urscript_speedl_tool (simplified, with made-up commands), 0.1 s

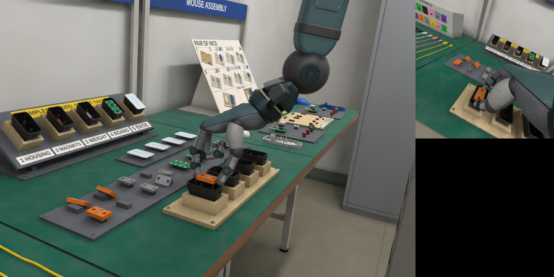R 23 242 623, -18 93 -32, -88 -1 48, 17, tips 15 26 125, 15 70 125, 6 45 64. Base. Camera 310, 2 28 96, 100 -8 0

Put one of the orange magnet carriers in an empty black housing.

speedl(in_tool([0.003, -0.001, 0.008, 0.00, 0.00, 0.00]), a=5)
rq_move(251)
set_thumb([0.000, 0.000, 0.000])
set_index([0.000, 0.000, 0.000])
set_middle([0.000, 0.000, 0.000])
set_base([0.000, 0.000, 0.00])
